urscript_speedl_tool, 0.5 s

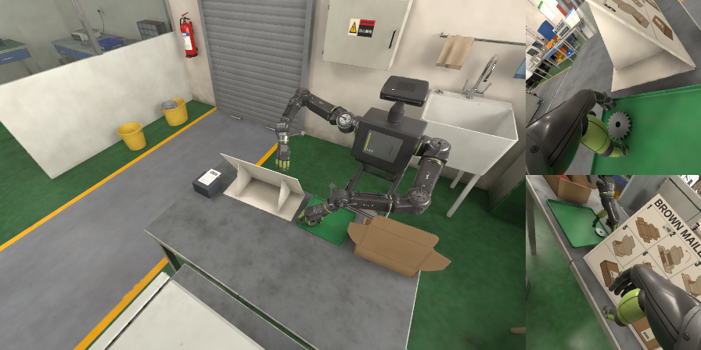R 100 916 1029, 1 100 -1, -4 -1 -100, 29, tips 15 25 124, 20 69 125, 4 69 125, -12 69 122, -28 71 109. L 205 1003 717, -3 100 1, 100 3 -6, 74, tips 15 -2 124, 24 -91 126, 6 -91 125, -10 -40 66, -21 -39 60. Base. Camera 1825, -2 69 73, 100 3 0

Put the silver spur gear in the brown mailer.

speedl(in_tool([0.000, 0.000, 0.000, 0.00, 0.00, 0.00]), a=5) # right
rq_move(179) # right
set_thumb([0.000, 0.000, 0.000]) # right
set_index([0.000, 0.000, 0.000]) # right
set_middle([0.000, 0.000, 0.000]) # right
set_ring([0.000, 0.000, 0.000]) # right
set_little([0.000, 0.000, 0.000]) # right
speedl(in_tool([0.001, 0.001, 0.005, 0.00, 0.00, 0.00]), a=5) # left
rq_move(59) # left
set_thumb([0.000, -0.002, 0.000]) # left
set_index([0.000, 0.000, 0.000]) # left
set_middle([0.000, 0.000, 0.000]) # left
set_ring([0.000, 0.000, 0.000]) # left
set_little([0.000, 0.000, 0.000]) # left
set_base([0.000, 0.000, 0.000])
